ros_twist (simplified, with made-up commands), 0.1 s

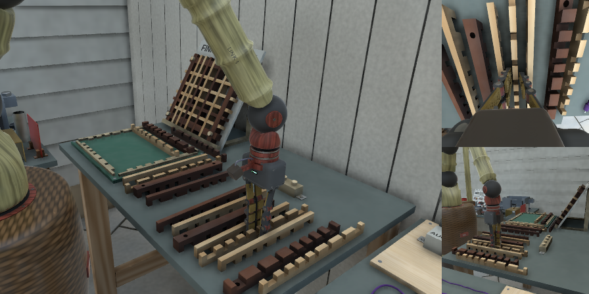R 589 -33 879, 0 0 -100, 37 -93 0, 18. Base. Camera 277 -703 1386, 28 88 -39, 96 -29 2

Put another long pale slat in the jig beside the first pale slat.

twist: {linear: {x: 0.000, y: 0.000, z: 0.000}, angular: {x: 0.00, y: 0.00, z: 0.00}}
gripper: {position: 0.000}
cmd_vel: {linear: {x: 0.000, y: 0.000}, angular: {z: 0.00}}
